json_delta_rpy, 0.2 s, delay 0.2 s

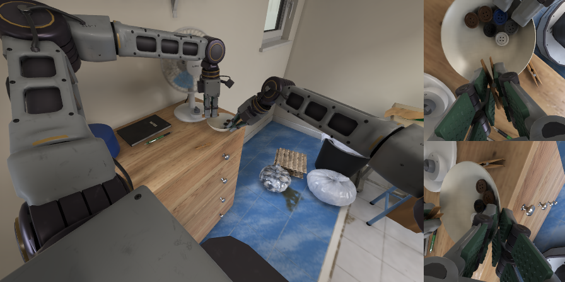R 555 366 81, -2 60 -80, 3 -80 -60, 6. L 517 464 120, 0 1 -100, -59 -81 -1, 11. Camera 89 62 454, 56 52 -64, 68 -74 0

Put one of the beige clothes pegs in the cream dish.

{"right": {"grip": 0.00}, "left": {"position": {"x": 18.0, "y": -9.3, "z": -2.3}, "rotation": {"roll": 0.1, "pitch": 0.0, "yaw": -8.0}, "grip": 0.00}}
